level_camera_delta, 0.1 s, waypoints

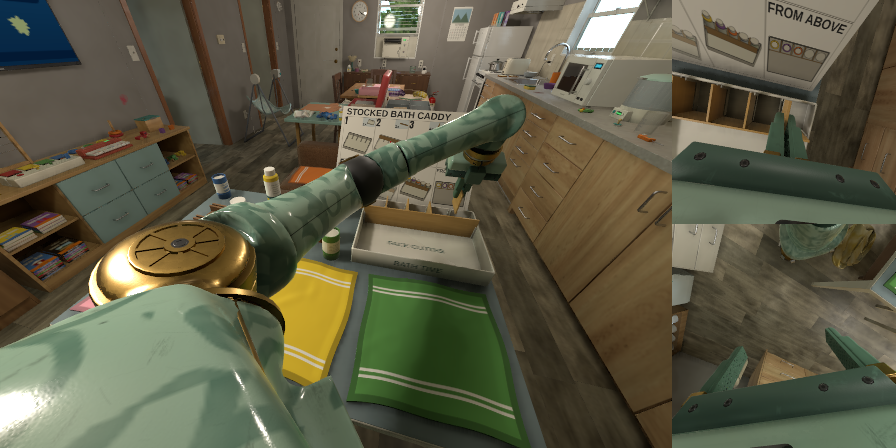R 399 195 -199, 0 100 0, -47 0 88, 110. L 321 315 537, 9 95 31, 97 -1 -25, 3. Base. Head 62 38. Camera 434, 0 61 79, 100 0 0

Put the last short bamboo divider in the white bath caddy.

R499500500 L500512501500500500497 B500500500 E496500
